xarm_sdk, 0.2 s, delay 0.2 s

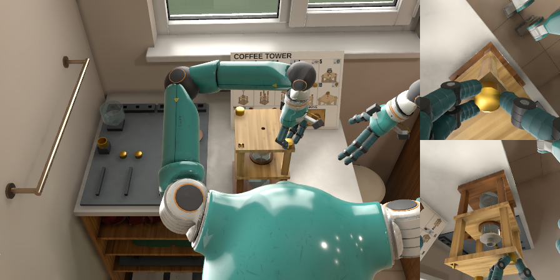R 328 -171 1133, 14 53 -84, -97 24 0, 126, tips 0 -75 146, 12 74 147, -12 74 147. L 330 -9 1107, 1 1 -100, -79 61 0, 17, tips 0 17 144, 12 -16 146, -12 -17 146. Base. Camera -471 95 1971, 67 10 -74, 11 -99 -4
right.set_servo_cartesian([327.9, -171.1, 1132.9, -179.7, 33.1, -103.9])
right.set_gripper_position(850)
right.move_thumb(0.0, -74.9, 145.6)
right.move_index(11.5, 73.7, 146.7)
right.move_middle(-11.5, 73.7, 146.7)
left.set_servo_cartesian([329.9, -8.8, 1107.4, -179.9, 1.2, -127.9])
left.set_gripper_position(112)
left.move_thumb(0.0, 17.4, 144.4)
left.move_index(11.5, -16.0, 145.8)
left.move_middle(-11.5, -16.8, 146.4)
base.move(0.0, 0.0, 0.0)

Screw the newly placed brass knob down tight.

right.set_servo_cartesian([327.9, -171.3, 1132.9, -179.7, 33.1, -103.9])
left.set_servo_cartesian([329.9, -9.0, 1107.8, -180.3, 1.2, -128.6])
left.set_gripper_position(161)
left.move_thumb(0.0, 22.0, 144.8)
left.move_index(11.5, -20.0, 146.0)
left.move_middle(-11.5, -21.0, 146.9)
